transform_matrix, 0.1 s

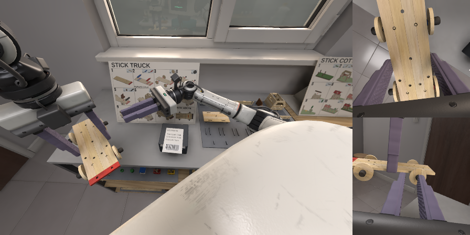R 458 -48 200, 5 100 -4, 100 -5 0, 23. L 411 69 197, -1 -1 -100, 10 -99 1, 72. Base. Head -33 49. Camera 135 -42 500, 55 -36 -75, -55 -84 0
right matrix: 0.001 0.999 0.046 0.458 0.040 -0.046 0.998 -0.048 0.999 0.001 -0.040 0.200; gripper: 0.023
left matrix: 0.995 0.102 -0.007 0.411 0.102 -0.995 -0.006 0.069 -0.008 0.005 -1.000 0.197; gripper: 0.072
base: 0.000 0.000 0.000
head: -0.578 0.850

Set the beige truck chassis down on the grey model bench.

right matrix: 0.029 0.999 0.043 0.450 0.115 -0.046 0.992 -0.096 0.993 -0.024 -0.116 0.195
left matrix: 0.938 0.348 -0.002 0.435 0.348 -0.938 0.000 0.046 -0.002 -0.001 -1.000 0.161; gripper: 0.062
